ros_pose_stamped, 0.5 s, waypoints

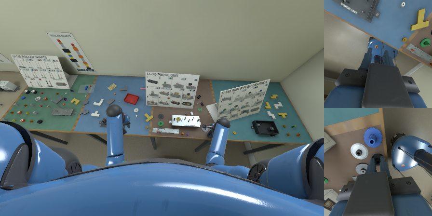R 389 -362 822, 0 0 -100, -100 1 0, 16. L 376 265 960, 0 0 -100, 30 -95 0, 33. Base. Camera 97 3 1726, 50 2 -87, 5 -100 0
right_pose: {position: {x: 0.3888, y: -0.3615, z: 0.8217}, orientation: {x: 0.703, y: -0.711, z: 0.001, w: 0.000}}
right_gripper: {position: 0.0157}
left_pose: {position: {x: 0.3755, y: 0.2648, z: 0.9596}, orientation: {x: -0.989, y: -0.151, z: -0.001, w: 0.000}}
left_gripper: {position: 0.0335}
base: {forward: 0.0000, left: 0.0000, turn_left: 0.000}

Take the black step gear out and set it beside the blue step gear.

right_pose: {position: {x: 0.3888, y: -0.3616, z: 0.8200}, orientation: {x: 0.703, y: -0.711, z: 0.001, w: 0.000}}
right_gripper: {position: 0.0297}
left_pose: {position: {x: 0.3753, y: 0.2648, z: 0.9596}, orientation: {x: -0.989, y: -0.150, z: -0.001, w: 0.000}}
base: {forward: 0.0000, left: -0.0001, turn_left: 0.000}
